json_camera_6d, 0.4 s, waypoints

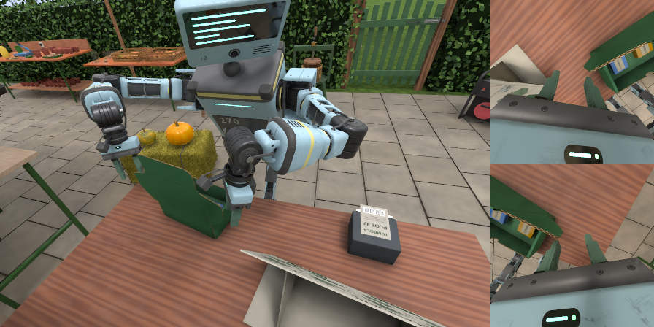R -392 35 780, 14 89 44, -96 23 -16, 47. L -35 133 602, -14 80 58, -26 -59 76, 47. Base. Camera 657, -9 -78 -62
{"right": {"position": [-0.392, 0.035, 0.780], "rotation": [0.249, 0.394, -0.885, -0.958, 0.235, -0.165], "gripper": 0.047}, "left": {"position": [-0.035, 0.133, 0.602], "rotation": [-0.955, 0.043, -0.294, -0.262, -0.593, 0.762], "gripper": 0.047}, "base": [0.000, 0.000, 0.000]}

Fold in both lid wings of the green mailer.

{"right": {"position": [-0.352, 0.044, 0.761], "rotation": [0.247, 0.385, -0.889, -0.958, 0.233, -0.166], "gripper": 0.037}, "left": {"position": [-0.073, 0.120, 0.622], "rotation": [-0.955, 0.043, -0.294, -0.262, -0.592, 0.762], "gripper": 0.038}, "base": [0.000, 0.000, 0.000]}
